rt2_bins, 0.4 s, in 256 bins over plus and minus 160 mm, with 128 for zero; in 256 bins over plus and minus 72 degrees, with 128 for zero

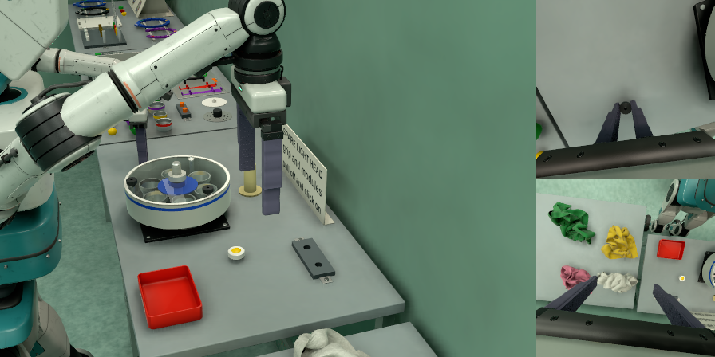R 462 -423 404, 0 0 -100, 0 100 0, 128. L 354 486 29, -1 0 -100, -15 -99 0, 24. Camera 246 -1251 866, 24 85 -47, 96 -27 0

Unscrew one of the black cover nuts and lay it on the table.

0 128 128 128 128 128 128 0 128 129 118 128 128 125 176
